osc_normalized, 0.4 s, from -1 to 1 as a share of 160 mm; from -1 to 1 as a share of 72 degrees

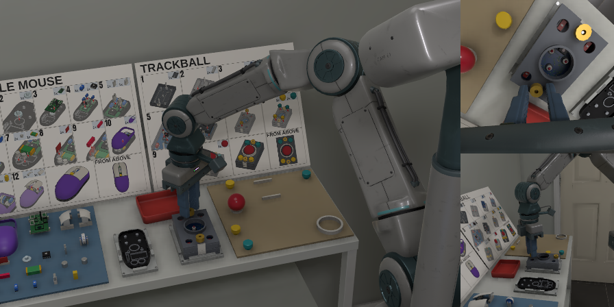R 596 115 881, -1 0 -100, -36 93 0, 24. Camera -543 784 1857, 70 -47 -54, -57 -82 -2

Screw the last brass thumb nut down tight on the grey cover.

[0.000, -0.007, 0.005, 0.001, 0.000, 0.035, 0.57]
